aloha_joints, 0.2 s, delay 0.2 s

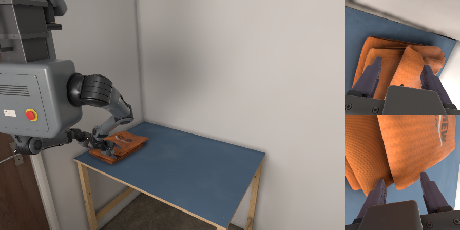R joints 56 -1 -112 57 -37 -62 67, 544 -23 75, 67 -25 -70, 66 -23 72, 60. L joints 9 -3 3 69 -8 -33 81, 618 200 80, 70 -13 -70, 68 -15 71, 69. Torso joints 617. Base. Camera -723 -718 892, 91 21 -37, 22 -97 -1
[0.161, -0.057, 0.059, 1.206, -0.146, -0.584, 1.419, 0.74, 0.971, -0.018, -1.951, 0.994, -0.651, -1.087, 1.164, 0.64, 0.617, 0.000, 0.000, 0.000]

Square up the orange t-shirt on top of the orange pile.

[0.168, -0.056, 0.060, 1.198, -0.146, -0.583, 1.419, 0.74, 0.970, -0.021, -1.948, 0.991, -0.653, -1.087, 1.162, 0.65, 0.617, 0.000, 0.000, 0.000]
